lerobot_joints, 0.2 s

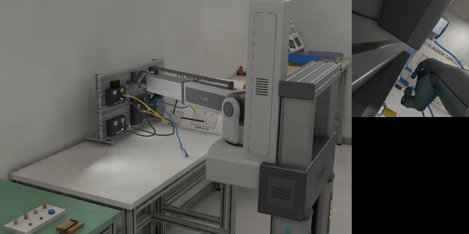R joints 29 87 285 -48 -59 80, 761 -535 154, 17 -27 -95, -3 -96 27, 10, tips 17 27 104, 18 68 105, 6 36 86, -8 31 78, -18 33 70. Torso joints 697. Base. Camera -550 1724 809, 44 -86 -27, -89 -46 0
{"j1.pos": 29.3, "j2.pos": 87.4, "j3.pos": 285.1, "j4.pos": -47.9, "j5.pos": -59.1, "j6.pos": 79.8, "grip.pos": 11, "thumb_x.pos": 17.1, "thumb_y.pos": 27.0, "thumb_z.pos": 104.1, "index_x.pos": 17.7, "index_y.pos": 68.5, "index_z.pos": 105.2, "middle_x.pos": 5.9, "middle_y.pos": 36.1, "middle_z.pos": 86.3, "ring_x.pos": -8.5, "ring_y.pos": 31.3, "ring_z.pos": 78.1, "little_x.pos": -18.4, "little_y.pos": 32.5, "little_z.pos": 70.0, "t1.pos": 696.9, "forward.pos": 0.0, "left.pos": 0.0, "turn_left.pos": 0.0}

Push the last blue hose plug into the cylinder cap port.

{"j1.pos": 30.7, "j2.pos": 88.9, "j3.pos": 244.9, "j4.pos": -43.6, "j5.pos": -55.3, "j6.pos": 72.8, "grip.pos": 11, "thumb_x.pos": 17.1, "thumb_y.pos": 27.0, "thumb_z.pos": 104.1, "index_x.pos": 17.6, "index_y.pos": 68.1, "index_z.pos": 105.2, "middle_x.pos": 5.8, "middle_y.pos": 36.3, "middle_z.pos": 86.6, "ring_x.pos": -8.5, "ring_y.pos": 31.2, "ring_z.pos": 77.9, "little_x.pos": -18.2, "little_y.pos": 32.7, "little_z.pos": 70.5, "t1.pos": 696.9, "forward.pos": 0.1, "left.pos": 0.0, "turn_left.pos": 0.0}
